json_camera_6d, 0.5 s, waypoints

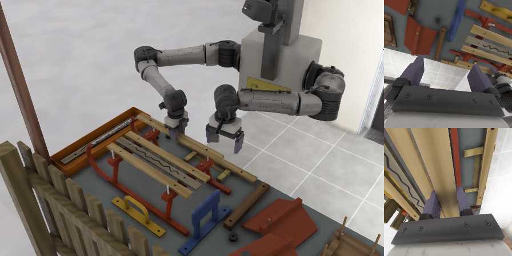R -63 26 1696, 3 79 62, 65 -48 59, 35. L 108 49 1334, 2 79 62, -84 -32 44, 94. Base. Camera 1298, -2 -79 -62
{"right": {"position": [-0.063, 0.026, 1.696], "rotation": [-0.761, -0.385, 0.523, 0.649, -0.482, 0.589], "gripper": 0.035}, "left": {"position": [0.108, 0.049, 1.334], "rotation": [-0.544, 0.524, -0.655, -0.839, -0.323, 0.438], "gripper": 0.094}, "base": [0.000, 0.000, 0.000]}

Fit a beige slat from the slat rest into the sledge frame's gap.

{"right": {"position": [-0.083, 0.065, 1.722], "rotation": [-0.761, -0.387, 0.522, 0.649, -0.478, 0.592], "gripper": 0.024}, "left": {"position": [0.108, 0.049, 1.335], "rotation": [-0.544, 0.524, -0.655, -0.839, -0.324, 0.438], "gripper": 0.094}, "base": [0.000, 0.000, 0.000]}
